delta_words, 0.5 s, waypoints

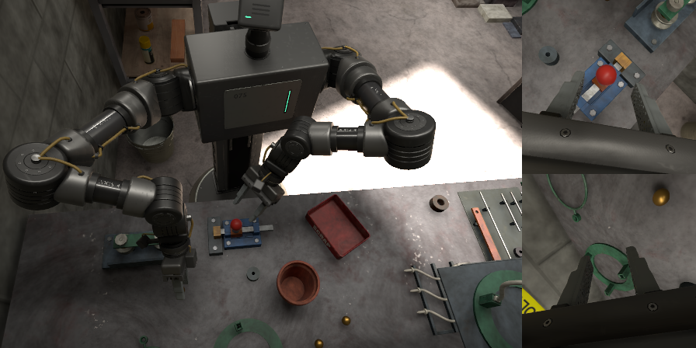R -122 923 163, 10 82 -57, 5 56 82, 42. L 33 905 376, -46 79 -40, -66 1 75, 58. Base. Camera 1080, 7 88 48, 100 -9 0

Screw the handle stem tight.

done
